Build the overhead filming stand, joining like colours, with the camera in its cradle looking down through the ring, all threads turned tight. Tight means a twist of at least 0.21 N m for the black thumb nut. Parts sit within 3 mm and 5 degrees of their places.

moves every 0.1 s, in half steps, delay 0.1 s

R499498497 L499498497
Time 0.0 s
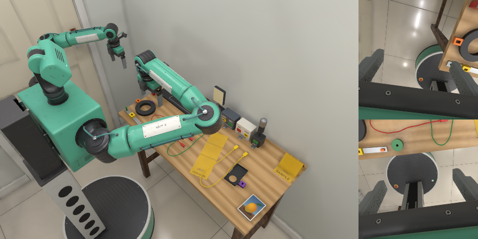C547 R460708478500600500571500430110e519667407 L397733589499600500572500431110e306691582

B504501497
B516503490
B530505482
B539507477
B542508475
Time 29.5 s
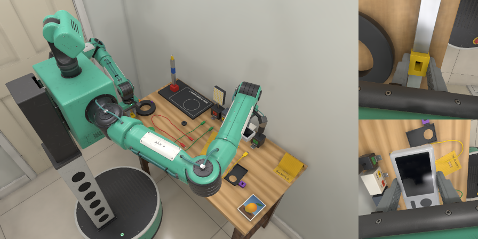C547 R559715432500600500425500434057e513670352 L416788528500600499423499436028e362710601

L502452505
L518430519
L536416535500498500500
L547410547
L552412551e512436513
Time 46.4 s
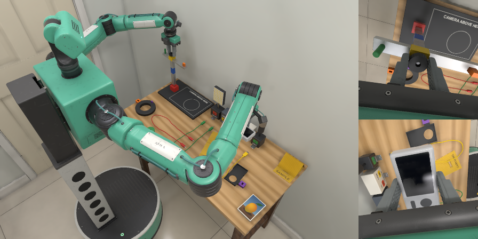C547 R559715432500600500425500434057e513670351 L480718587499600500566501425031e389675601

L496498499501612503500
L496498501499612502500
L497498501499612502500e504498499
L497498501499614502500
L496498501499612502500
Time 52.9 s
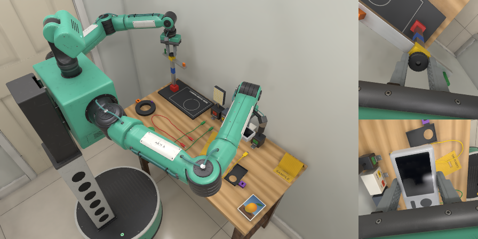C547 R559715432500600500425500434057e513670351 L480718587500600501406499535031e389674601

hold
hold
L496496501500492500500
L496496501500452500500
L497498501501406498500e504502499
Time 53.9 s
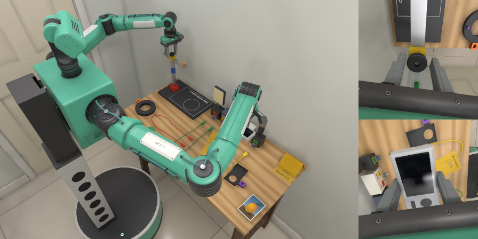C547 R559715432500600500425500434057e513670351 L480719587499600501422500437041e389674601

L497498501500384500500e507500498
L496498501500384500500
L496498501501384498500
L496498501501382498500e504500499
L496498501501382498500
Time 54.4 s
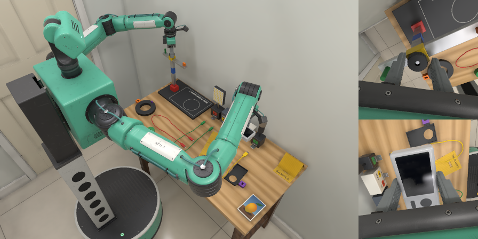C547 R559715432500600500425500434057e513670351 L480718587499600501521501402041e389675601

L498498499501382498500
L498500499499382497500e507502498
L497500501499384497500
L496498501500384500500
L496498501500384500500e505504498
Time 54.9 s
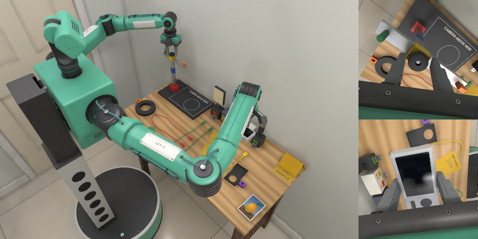C547 R559715432500600500425500434057e513670351 L480719587500600501597501475041e389675601

L496498501501384498500
L496498501501382498500e500500500
L498500499501392498460
L498498499501432498500
hold
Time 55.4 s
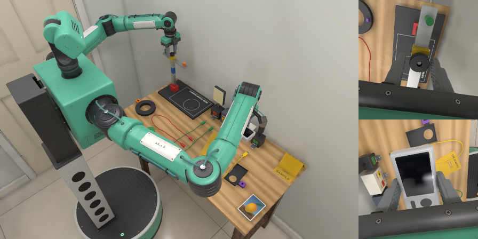C547 R559715432500600500425500434057e513671351 L480719587499600501567500574035e389676601

L496498501500496500500
L496498501500508500500
L497498501500550500500
L497498501500594500500e503498499
L496498499500612500500
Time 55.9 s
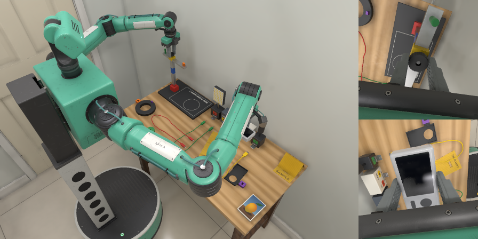C547 R559715432500600500425500434057e513670351 L480719587499600501571500570031e389676601

L496498499500614500500
L496498501499616502500e503498499
L497498501499618502500
L497498501499618502500
L496498499499616502500e504494499
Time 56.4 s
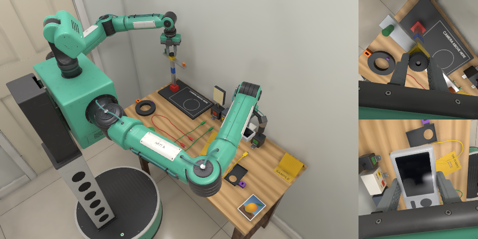C547 R559715432500600500425500434057e513670351 L480719587500600501595501469031e389675601

L496498499500616500500
L496498501499618502500
L496498501499618502500e504498499
L496498499500616500500
L496498499500616500500
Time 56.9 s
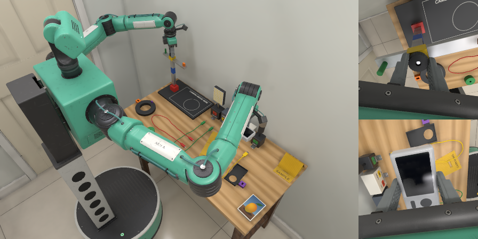C547 R559715432500600500425500434057e513670351 L480719587499600500515500401031e389675601

L498498499501618503500e507500498
L497498501501618503500
L497498501500616500500e504498499
L496498501500618500500
L496498501500618500500
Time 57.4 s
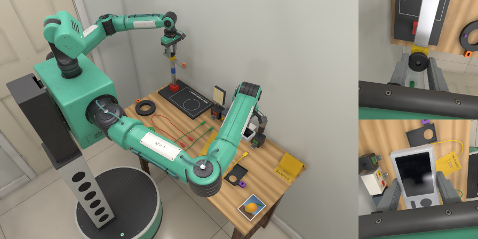C547 R559715432500600500425500434057e513670351 L480719587499600501419500442031e389674601

L496498501500616500500e504498499
L498498499500608500500
L498498499500566500500
L496498499500524500500
hold
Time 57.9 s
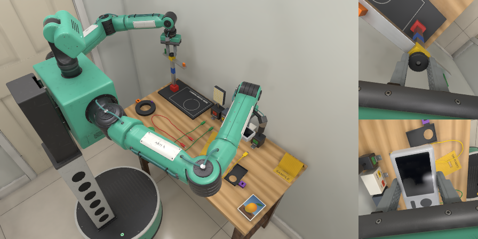C547 R559715432500600500425500434057e513670351 L480719587499600501405499532031e389674601

hold
L497498501500500500511
hold
hold
hold
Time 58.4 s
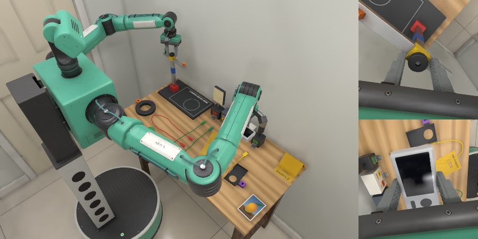C547 R559715432500600500425500434057e513670351 L480719587499600501406499534042e389674601

L496498501500492500500
L496498501500452500500e504498499
L496500499501408498500
L498498499501388498500e504502499
L497498501501382498500
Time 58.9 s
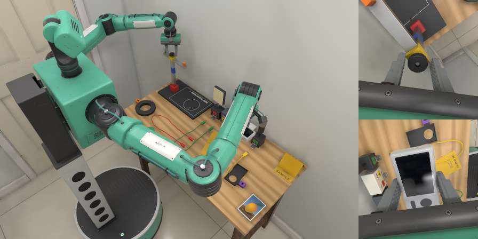C547 R559715432500600500425500434057e513670351 L480719587499600501400499499042e389674601

L496498501501384498500e504502499
L496500499498382499500
L497498501498384499500e504502499
L497498501501384498500
L496498501501382498500e502498501
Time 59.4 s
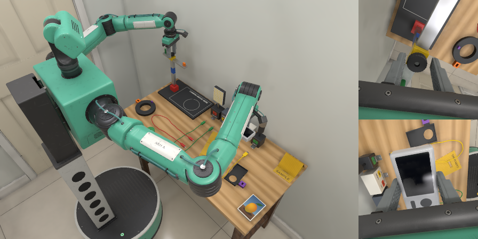C547 R559715432500600500425500434057e513670351 L480719587499600500456500410042e389675601

L496498499500384500500
L496498499500382500500
L498500499501384498500
L497498501501384498500e502498501
L496498501501382498500
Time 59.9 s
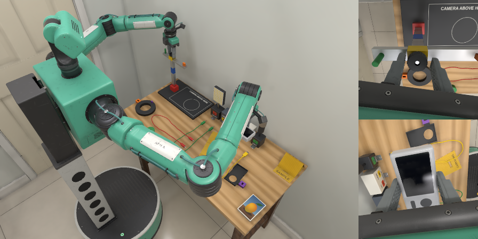C547 R559715432500600500425500434057e513670351 L480719587499600501561501420042e389675601

L496498501501384498500
L496498501499384497500
L497498501499382497500e503504499
L497500501500384500500
L496500499500382500500e503500499
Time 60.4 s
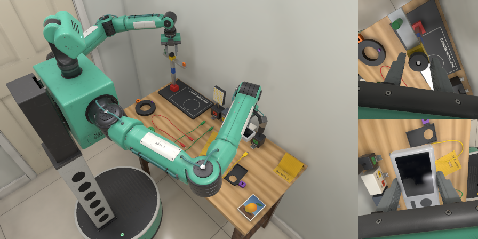C547 R559715432500600500425500434057e513670351 L480719587499600501598500519042e389676601

L496500499501390498460
L497496501501432498500
hold
hold
L496496499500508500500
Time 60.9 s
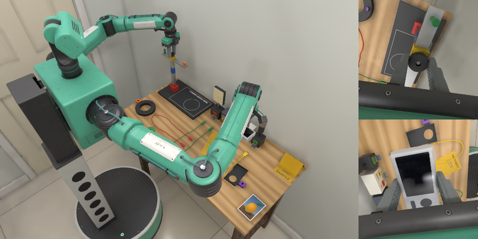C547 R559715432500600500425500434057e513671351 L480719587499600501559500580031e389676601

L496496499500548500500
L496498499500594500500e503498499
L496498501500614500500
L497498501500616500500
L497498501500616500500e507496498
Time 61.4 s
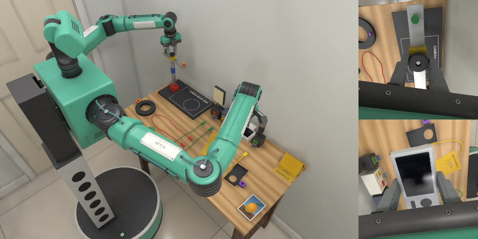C547 R559715432500600500425500434057e513670351 L480719587499600501594500535031e389676601

L498498499500618500500
L496496501500618500500
L496496501500618500500e504494499
L496496499499616502500
L496498499499614502500
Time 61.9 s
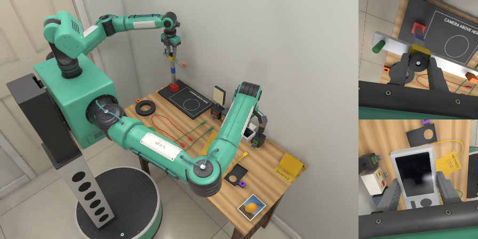C547 R559715433500600500425500434057e513670351 L480719587500600501572501431031e389675601

L498498499499618502500
L497498501500618500500e504496499
L496498501500616500500
L496498501500618500500
L496498499499618502500e504500499
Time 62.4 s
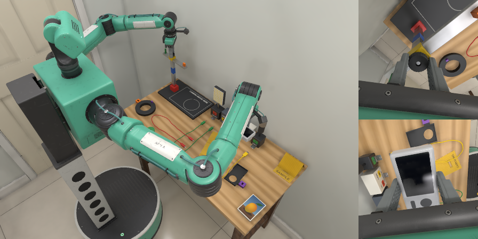C547 R559715432500600500425500434057e513670351 L480719587500600501472501404031e389675601

L498498499499618502500
L496498499499616502500
L496498499500618500500e504498499
L496498501500618500500
L496498501499610502500
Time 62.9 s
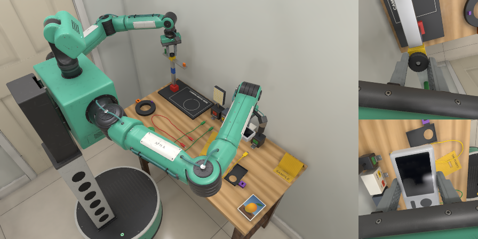C547 R559715432500600500425500434057e513670351 L480719587500600501402500482031e389675601

L496498501500568500500
hold
hold
hold
L498498499500500500510
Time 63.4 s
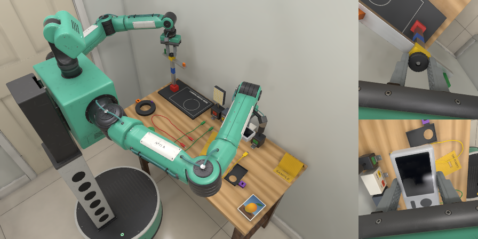C547 R559715432500600500425500434057e513670351 L480719587500600501406500534031e389675601

hold
hold
hold
L496498501500474500500e504494499
L496498501500426500500
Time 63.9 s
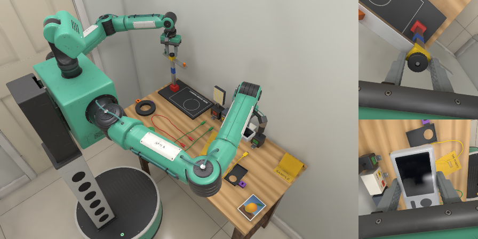C547 R559715432500600500425500434057e513670351 L480719587500600501405499532041e389675601

L496498501500394500500
L497498501500386500500e506502500
L497498501501384498500
L496498499501384498500e504500499
L496498499500384500500
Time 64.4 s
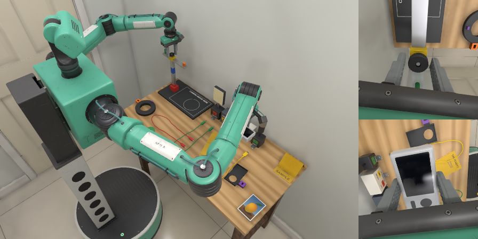C547 R559715432500600500425500434057e513670351 L480719587499600501422500437041e389675601

L497498501500384500500
L497498501501382498500e504500499
L496498501501384498500
L496498499501384498500
L496498499499384497500e504500499
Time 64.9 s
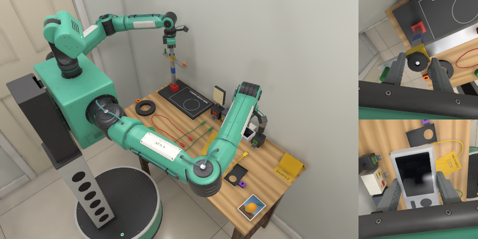C547 R559715432500600500425500434057e513670351 L480719587499600501521501402041e389675601

L497498501499382497500
L497498501500382500500
L496500499500382500500
L496498501501382498500e503504499
L496498501501384498500
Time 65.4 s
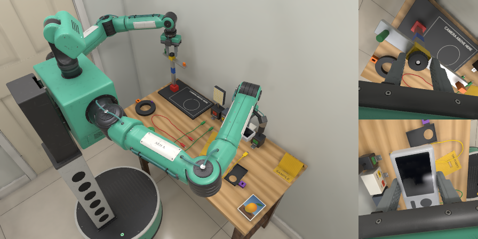C547 R559715432500600500425500434057e513670351 L480719587499600501597501476041e389676601

Re504498506 L496498501501384498500e504500499
L498500499501382498500
L497498501501384498500e503502499
L496500501498410499460
L496498501498456499500
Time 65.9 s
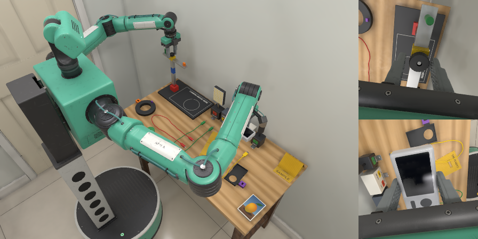C547 R559716432500600500425500434057e513670351 L480719587499600501568500574041e389676601

hold
hold
L498498499500526500500
L498498499500574500500
L498498499500606500500e503494499
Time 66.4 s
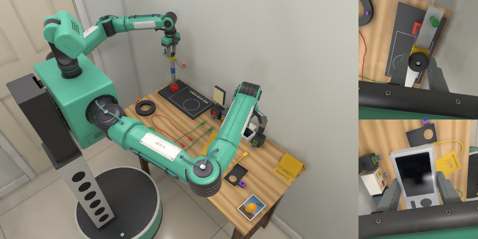C547 R559715432500600500425500434057e513670351 L480719587499600500571500570031e389676601

L496498501500614500500
L496498501500616500500
L496498501500618500500e500498500
L498498499500618500500
L498498499500618500500
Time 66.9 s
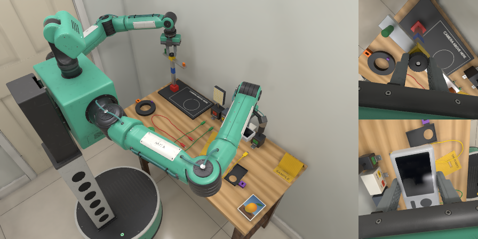C547 R559715432500600500425500434057e513670351 L480719587499600501595501469031e389675601

L498498499499616502500e505500498
L496498501499616502500
L496498501500616500500e504496499
L496498501499618502500
L496498499499618502500
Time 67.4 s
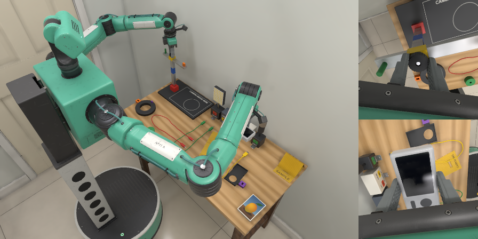C547 R559715432500600500425500434057e513670351 L480719587500600501515501401031e389675601

L496498499499616502500e507498498
L496498499499616502500
L496498501499614502500
L496498501499616502500e504498499
L496498501499618502500
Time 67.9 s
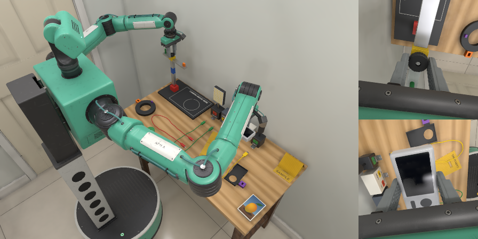C547 R559715432500600500425500434057e513670351 L480719587500600501419500442031e389675601

L496498499499616502500e507498498
L496498499499616502500
L496498499499590502500
L496498501499546502500
hold
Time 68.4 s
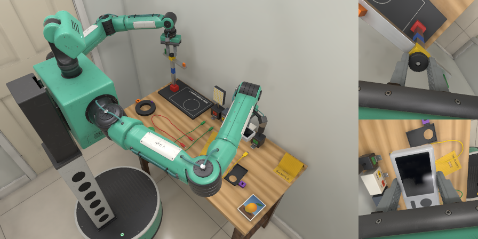C547 R559715432500600500425500434057e513670351 L480719587500600501406499533031e389675601

hold
L496498501500498500511
hold
hold
hold
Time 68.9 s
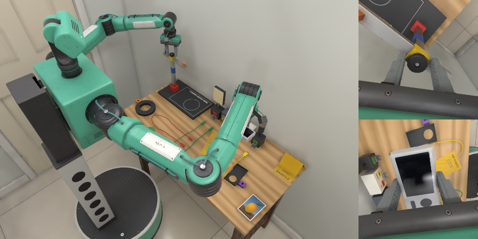C547 R559715432500600500425500434057e513670351 L480719587500600501406500534042e389675601

L498498499500492500500
L498498499500452500500e506496500
L496500501500408500500
L496498501501388498500e504500499
L496498501501382498500
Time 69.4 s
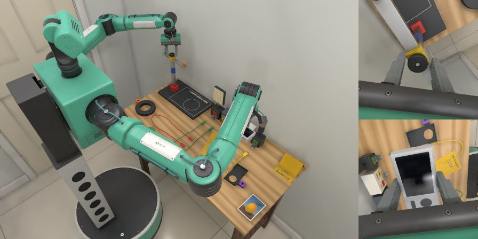C547 R559715432500600500425500434057e513670351 L480719587499600501401499488042e389674601

L498498499500384500500e504502499
L498500499500384500500
L497498501501382498500e504500499
L496498501501382498500
L496498501499382497500
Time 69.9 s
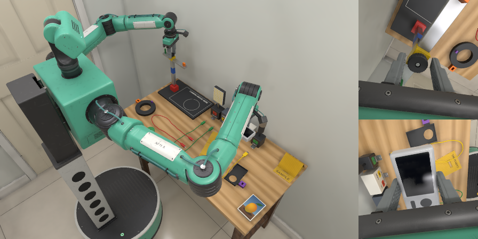C547 R559715432500600500425500434057e513670351 L480719587499600501467501406042e389675601

L496498499499384497500e507502498
L496498501500384500500
L498498499500384500500
L498500499501384498500e503502499
L496500501501382498500
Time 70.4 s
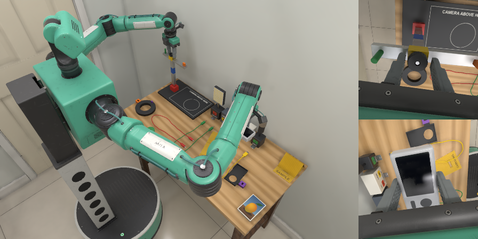C547 R559715432500600500425500434057e513670351 L480719587499600501569501428042e389676601

L496498501501382498500
L496498501499384497500e507502498
L497498501499384497500
L497498501501382498500
L496500499500382500500e505504498
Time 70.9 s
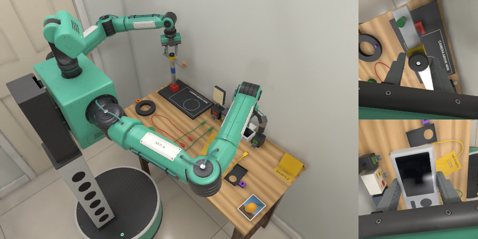C547 R559715432500600500425500434057e513670351 L480719587500600501596500529042e389676601

L496498499500390500460
L497498501501434498500
L497498501501476498500
hold
L496498499500508500500
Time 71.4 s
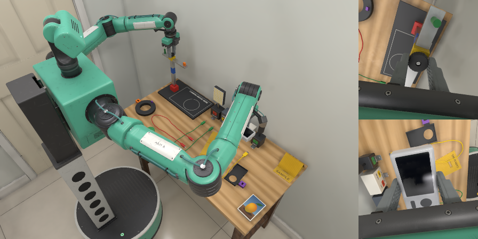C547 R559715432500600500425500434057e512670351 L480719587499600501559500581031e389677601

L496498499500546500500
L497498501500586500500e500492500
L497498501500604500500
L496498501500608500500
L496498499500606500500
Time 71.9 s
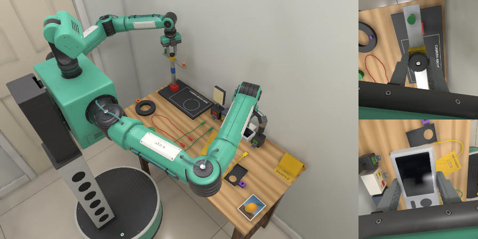C547 R559715432500600500425500434057e513670351 L480719587499600501596501530031e389676601

L496498501500608500500e500496500
L497498501499608502500
L497498501499608502500
L496498499499608502500
L496498499499606502500e503496499
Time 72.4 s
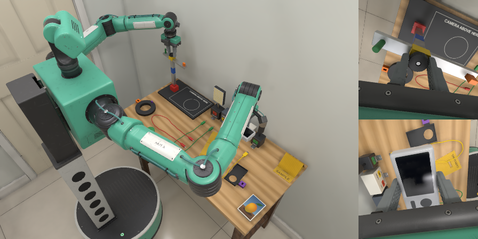C547 R559715432500600500425500434057e513670351 L480719587499600501575501434031e389675601

L496498499499606502500
L496498501499606502500
L496498501499608502500e507498498
L496498501499608502500
L496498499499608502500
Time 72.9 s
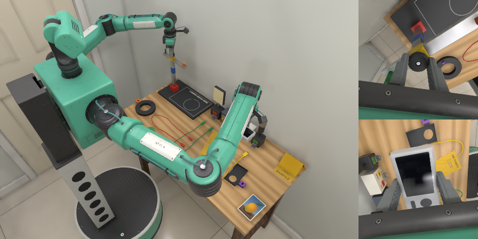C547 R559715432500600500425500434057e513670351 L480719587499600501483501401031e389675601

L496498499500608500500e504498499
L496498499500608500500
L497500501499606502500
L498500499499610502500e507498498
L496500499500604500500
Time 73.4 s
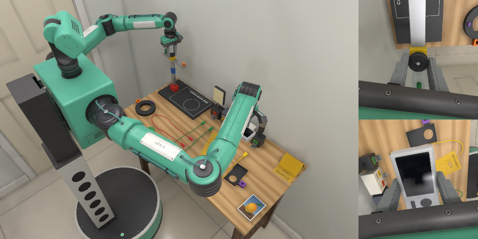C547 R559715432500600500425500434057e513670351 L480719587499600501408499461031e389675601

L496498499500568500500
L496498501
hold
hold
L496498501500496500500
L496498501500490500516
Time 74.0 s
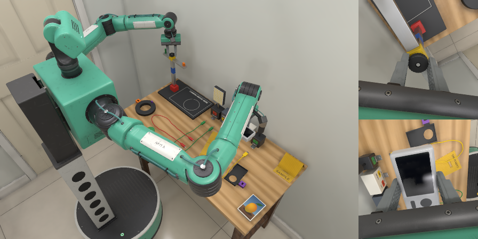C547 R559715432500600500425500434057e513670351 L480719587499600501400499499031e389674601

hold
L496498499500496500500
hold
L497496501
L497476501500504500500
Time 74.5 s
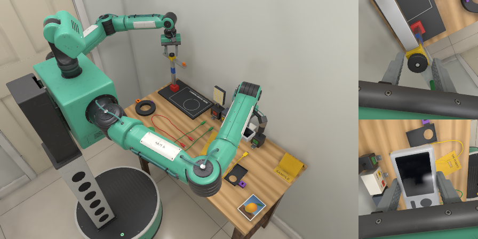C547 R559715432500600500425500434057e513670351 L480719587499600501400499494047e389675601

L494458494500504500504
L483472464501502498500
L472502432501502498509e495502502
L465534415e495516502
L463556410499500502513e500528500
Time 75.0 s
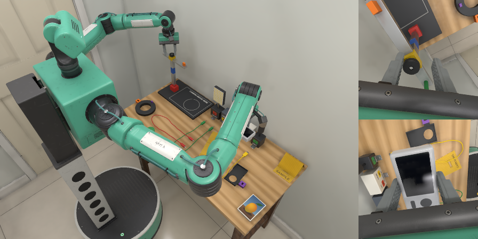C547 R559715432500600500425500434057e512670351 L477715579500600501400500496047e388673601

L463566410497500501500e503534499
L463566408498500499505
L463566408
L463564408498500499505
L461566407
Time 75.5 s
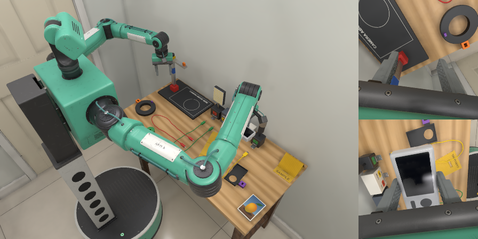C547 R559715432500600500425500434057e513671352 L468732554500600501400500496065e389681601

L463566408500500500505
L463566408
L463566408498500499504
L463566408
L465564410
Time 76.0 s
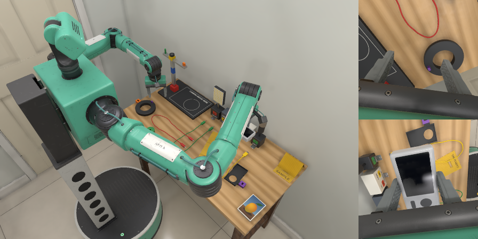C547 R559715432500600500425500434057e513671352 L459751528500600501400500496079e396694596

L463566408
L465566410e539550457
L466568413
L470568425500502500500
L479564454500504500500
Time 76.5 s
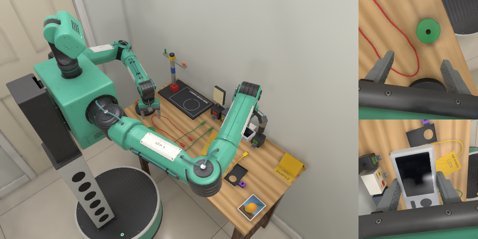C547 R559715432500600500425500434057e513670352 L450770503500600500400500496079e407708585

L490552481498504499500
L495530496
hold
L497500501
hold
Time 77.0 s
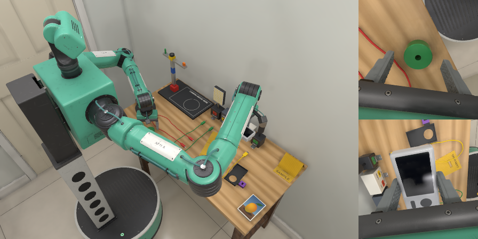C547 R559715433500600500425500434057e513670352 L447781497500600500400500498079e408716580

hold
hold
L498510499500502500500
L498522499
L498528499
L500526500
